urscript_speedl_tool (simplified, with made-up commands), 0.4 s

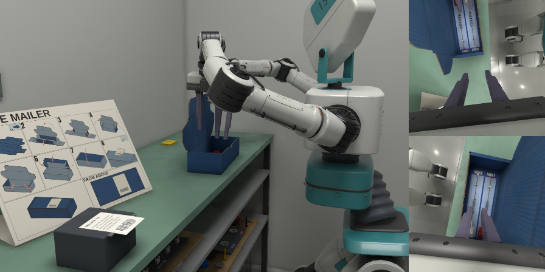R 61 287 1384, -13 97 -18, -95 -7 29, 21. L 12 211 1170, -2 98 19, 96 7 -29, 44. Base. Camera 1249, 0 20 98, 100 1 0

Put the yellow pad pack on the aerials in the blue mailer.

right: speedl(in_tool([-0.210, -0.003, -0.142, -0.20, 0.26, 0.06]), a=5)
right: rq_move(104)
left: speedl(in_tool([0.000, 0.000, 0.000, 0.00, 0.00, 0.00]), a=5)
left: rq_move(168)
set_base([0.000, 0.000, 0.000])
